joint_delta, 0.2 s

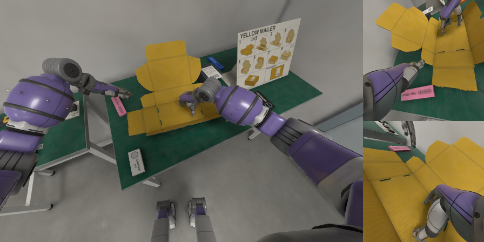R joints 64 30 -58 92 42 -59 13, 527 -58 798, -5 -3 -100, 80 60 -5, 46, tips 15 5 123, 15 89 124, 6 44 74, -10 40 66. L joints 58 42 -25 87 58 -84 -22, 522 289 866, -21 17 -96, -75 61 27, 29, tips 56 -104 74, 27 -143 96, 5 -153 102, -18 -145 97. Torso joints 448. Base. Head -4 59. Camera 147 -4 1317, 51 -4 -86, -7 -100 0

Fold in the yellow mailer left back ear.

R489492496477490522493499t500500500m500500500 L461497504628441460698501t499500500m500500500 B500500500
